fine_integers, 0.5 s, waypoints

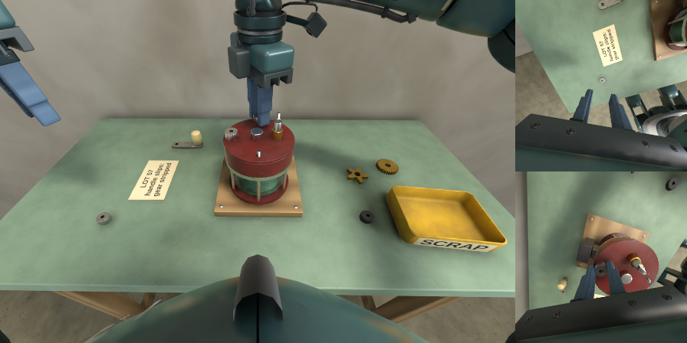R 453 -3 153, 0 0 -100, -87 -49 0, 22. L 358 285 216, 0 0 -100, -53 -85 0, 30. Base. Head 0 46. Camera 110 0 355, 70 0 -72, 0 -100 0
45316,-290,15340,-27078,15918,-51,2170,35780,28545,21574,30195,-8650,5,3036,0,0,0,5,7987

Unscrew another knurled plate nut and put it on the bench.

45323,-285,15653,-31412,-725,-21,34,35773,28510,21641,30196,-8656,13,3036,31,-6,-1,-5,7970
